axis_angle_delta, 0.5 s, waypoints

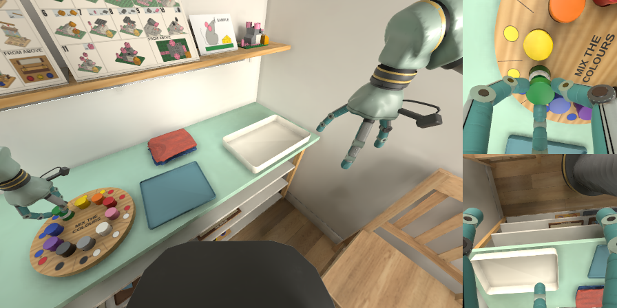R 423 -305 1114, 0 0 -100, 0 100 0, 142, tips 0 -82 147, 71 41 147, -71 41 147. L 382 596 862, 0 0 -100, -13 -99 0, 31, tips 0 24 146, 20 -11 146, -20 -12 146. Base. Camera 107 0 1382, 72 -1 -69, -1 -100 0

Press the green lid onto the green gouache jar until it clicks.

right position: 0.0 0.0 0.0
left position: 0.0 0.2 -2.5; gripper: 1.6; thumb: 0.0 -1.5 -0.6; index: -1.9 1.0 -1.0; middle: 1.8 1.2 -1.0
base: 0.0 0.0 0.0
